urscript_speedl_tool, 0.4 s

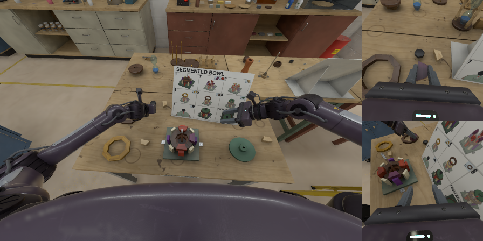R 214 487 348, -70 65 29, 39 0 92, 51. L -185 553 471, 5 69 72, 100 0 -6, 26. Base. Head 0 56. Camera 643, 0 83 56, 100 0 0

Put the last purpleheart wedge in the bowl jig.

speedl(in_tool([-0.106, 0.148, -0.143, -0.34, 0.07, 0.28]), a=5) # right
rq_move(137) # right
speedl(in_tool([-0.087, 0.139, -0.149, 0.00, 0.00, 0.00]), a=5) # left
rq_move(254) # left
set_base([0.000, 0.000, 0.000])
set_head([0.00, 0.00])
